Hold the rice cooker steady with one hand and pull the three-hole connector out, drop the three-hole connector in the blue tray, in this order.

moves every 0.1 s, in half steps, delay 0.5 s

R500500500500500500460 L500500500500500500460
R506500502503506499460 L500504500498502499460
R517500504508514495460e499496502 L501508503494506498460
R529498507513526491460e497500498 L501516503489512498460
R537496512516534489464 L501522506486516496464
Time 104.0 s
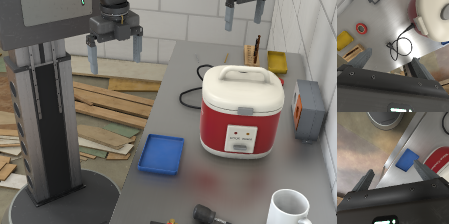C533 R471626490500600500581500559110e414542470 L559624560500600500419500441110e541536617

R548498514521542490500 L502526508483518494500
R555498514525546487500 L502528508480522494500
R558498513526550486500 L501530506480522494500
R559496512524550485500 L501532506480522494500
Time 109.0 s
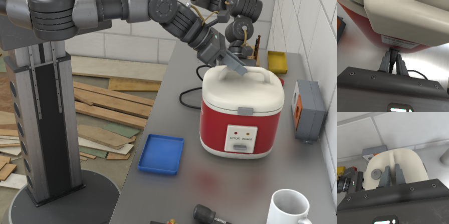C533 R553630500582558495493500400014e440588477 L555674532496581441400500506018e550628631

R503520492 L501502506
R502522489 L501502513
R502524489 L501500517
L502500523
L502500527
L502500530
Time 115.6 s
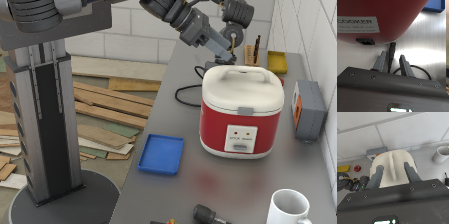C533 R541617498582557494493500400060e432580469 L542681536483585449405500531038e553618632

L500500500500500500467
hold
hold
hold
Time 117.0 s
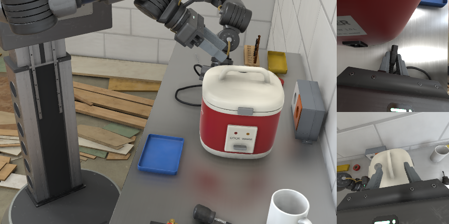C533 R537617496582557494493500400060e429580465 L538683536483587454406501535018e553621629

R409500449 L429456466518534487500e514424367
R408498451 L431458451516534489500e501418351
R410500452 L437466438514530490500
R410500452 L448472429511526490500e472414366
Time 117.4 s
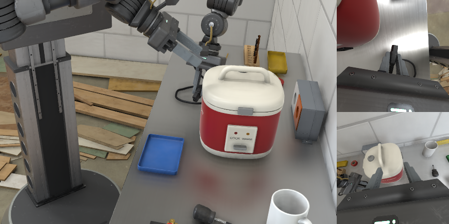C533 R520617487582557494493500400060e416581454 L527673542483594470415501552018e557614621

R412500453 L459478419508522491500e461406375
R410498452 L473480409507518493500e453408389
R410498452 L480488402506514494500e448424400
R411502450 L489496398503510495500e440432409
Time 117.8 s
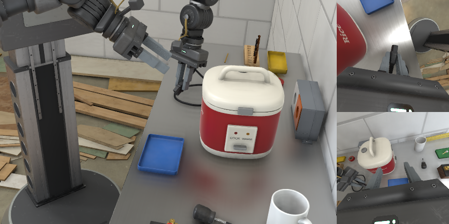C533 R501616476582557494493500400060e398582443 L513665534486598485430501571018e559600595

R413498451 L492496395500506496500e436448414
R415498455 L490498394499504497500e438476420
R426500460 L487502394499504497500e438498422
R439500466 L484504395e435510423
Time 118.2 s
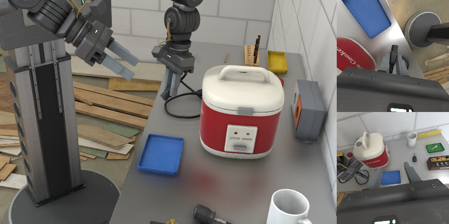C533 R482616466582557494492500400060e377583436 L505661516490599493441499581018e552582569

R455500474 L483504394500502500500e427512422
R470500483 L482506398e422514426
R485500493 L484504411e426512438
L488504426e433512450
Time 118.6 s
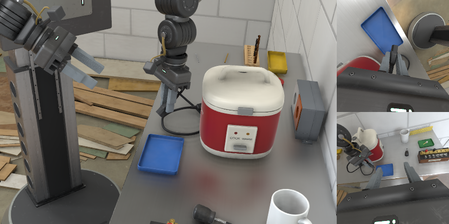C533 R463616456582557494492500400060e354586435 L503660494492600495445500584018e539572550

L491502447
L493502462498502499500
L496500481
L499500494
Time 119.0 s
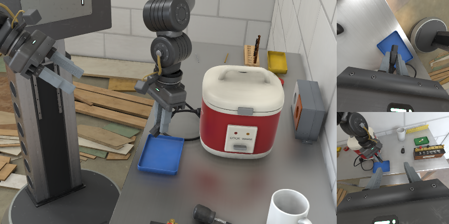C533 R455616451582557494493500400060e341588437 L499661472492600496446499584018e524574534

hold
hold
hold
hold
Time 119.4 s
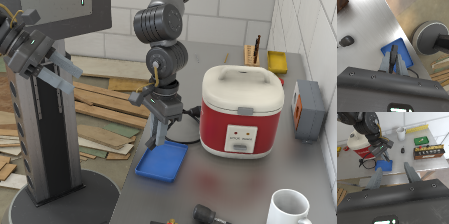C533 R455616451582557494493500400060e340588437 L497662461492600495447500585018e512576525

L501500503
hold
hold
L502498501
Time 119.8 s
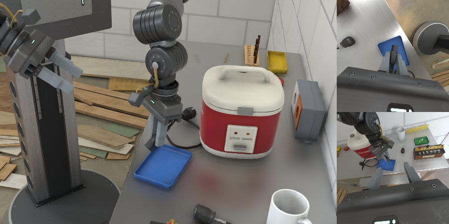C533 R455616451582557494493500400060e340588437 L497662461492600495447500585018e511576525

hold
hold
hold
hold
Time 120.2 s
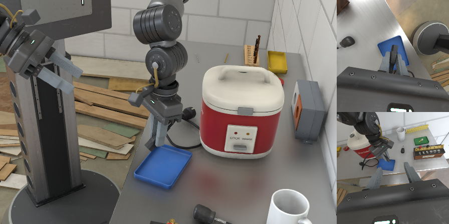C533 R455616451582557494493500400060e340588437 L497662461492600495447500585018e511576525

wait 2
L502508504499494502500
L506518506497486505500
R500500500 L509526508495480508500
L511530509492476509500
L514534511491474511500
L514536511491472511500
L514536511491472511500
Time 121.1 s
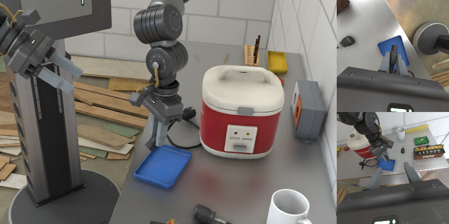C533 R455616451582557494493500400060e340588437 L498662461492600494447500584018e512576525

L512538510491474511500
L509540508493482507500
L504540505495490504500
L501534503
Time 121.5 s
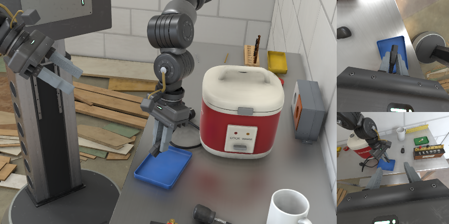C533 R455616451582557494493500400060e340588437 L500669463487598487432501573018e522583530

L500524500
L500514500
hold
hold
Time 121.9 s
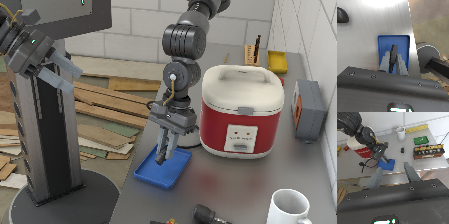C533 R455616451582557494493500400060e340588437 L503677465484596478420500560018e530591537

hold
L500498500500500500522
hold
hold
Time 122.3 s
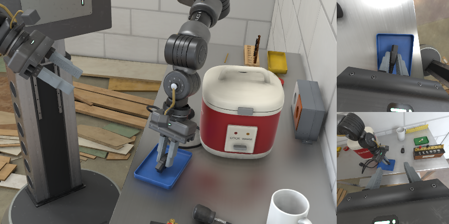C533 R454616451582557494493500400060e340588437 L503683465483596477419500559018e531596537

hold
hold
hold
L500490500
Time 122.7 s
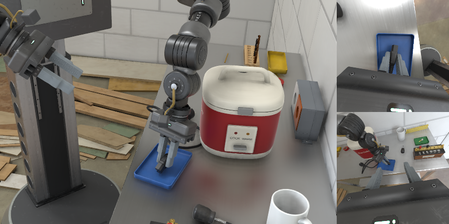C533 R454616451582557494493500400060e340588437 L503683465483596477419500559018e531596537

L500474500
L496462495504496498500e490466489
L493458488508490495500
L490462482509486494512
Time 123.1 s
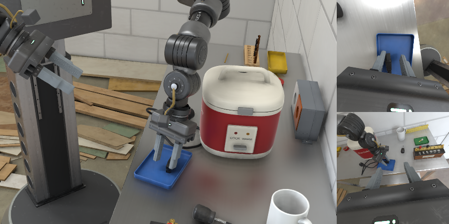C533 R454616451582557494493500400060e340588437 L503682465483596477419500559040e531595537

L490472482509486494500
L494482487508490495500
hold
hold
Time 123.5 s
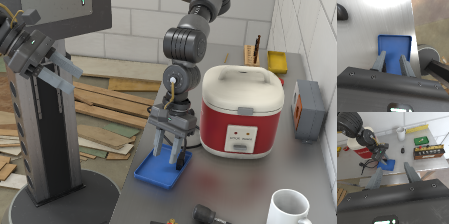C533 R455616451582557494493500400060e340588437 L502677465485596478418500557040e530592537

L500498500
hold
hold
hold
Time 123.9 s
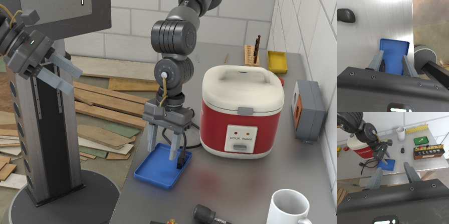C533 R454616451582557494493500400060e340588437 L501672461490598483413500550052e523587531

hold
L493506488500498500500
L485512476501494498500
L476520463503492499500
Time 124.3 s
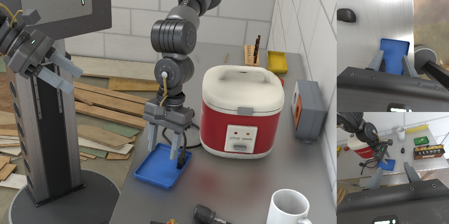C533 R455616451582557494493500400060e340588437 L501671462490598483413500550052e523587531

L472522456503492499500
L471528453501490498500
L475532458501490498500
L482538472501494498500
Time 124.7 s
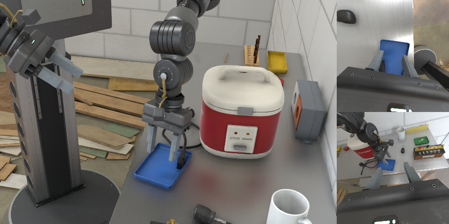C533 R455616451582557494493500400060e340588437 L500672460490598483413500549052e522587530

L493540486
L498538496
L502530501
L503518509500498500500
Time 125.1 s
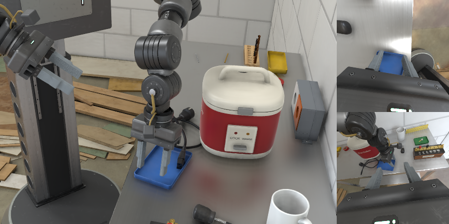C533 R454616451582557494493500400060e340588437 L494677451492598484410500543052e509591522

L506506516500496500500
L508498524498494499500
L509498527498494499500
L510498528500494500500
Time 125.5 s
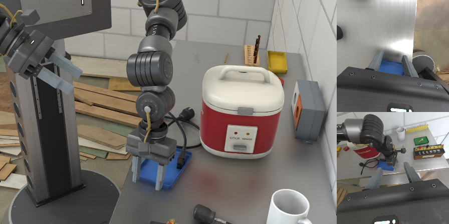C533 R454616451582557494493500400060e340588437 L492685448493599485409500541052e500598518

L509500527502494501500
L508500522
L505500518500498500500
L505500510500498500500
